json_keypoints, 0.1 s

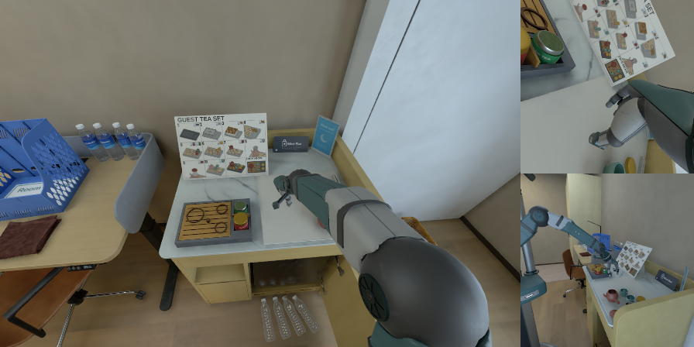R 301 614 93, 21 -3 -98, 11 99 0, 40, tips 15 9 124, 15 85 125, 6 43 75. Base. Head 60 45. Camera -19 244 695, 35 62 -70, 87 -50 0
{"arm": {"points": [276.4, 616.7, 210.5, 297.8, 583.7, 93.2, 304.4, 643.7, 93.0], "thumb": [15.1, 8.7, 124.1], "index": [15.3, 84.8, 125.3], "middle": [6.3, 43.4, 74.8]}, "base": [0.0, 0.0, 0.000], "head": [1.049, 0.779]}

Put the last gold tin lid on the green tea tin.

{"arm": {"points": [331.6, 613.6, 209.0, 352.1, 579.7, 91.9, 362.8, 638.6, 92.0], "thumb": [15.3, 9.3, 124.1], "index": [15.4, 85.0, 125.3], "middle": [6.3, 43.4, 74.4]}, "base": [0.1, 0.0, 0.000], "head": [1.047, 0.779]}
